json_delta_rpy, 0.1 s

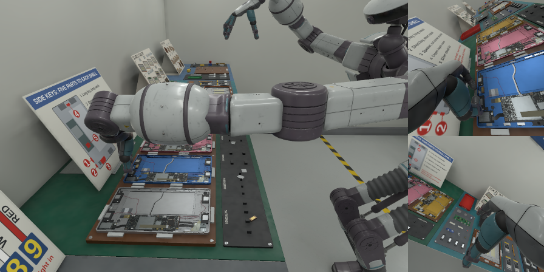R 648 -418 360, 0 0 -100, 100 0 0, 119, tips 21 -14 152, 30 130 154, 6 130 155. L 1003 266 15, -3 -3 -100, -36 93 -2, 10, tips 24 -36 134, 26 -79 136, 9 -55 93. Base. Camera 693 970 444, 9 -91 -41, -100 -10 -1

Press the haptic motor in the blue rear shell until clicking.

{"left": {"position": {"x": -5.1, "y": -3.6, "z": 0.1}, "rotation": {"roll": 0.0, "pitch": 0.0, "yaw": -3.3}}}
